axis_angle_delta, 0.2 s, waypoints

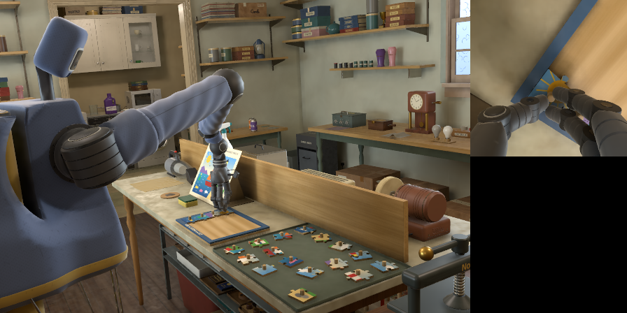R 801 241 40, -2 -1 -100, -92 -39 2, 0, tips 0 -11 176, 15 15 178, -15 6 177. Base. Camera -372 -1386 656, 60 78 -20, 78 -62 -8

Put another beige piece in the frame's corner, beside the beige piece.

position: -0.1 0.0 -0.4; rotation: -0.50 0.81 0.32 0.1; gripper: 0.3; thumb: 0.0 -0.2 0.0; index: 0.0 0.3 0.0; middle: 0.0 0.3 0.0
base: 0.0 0.0 0.0
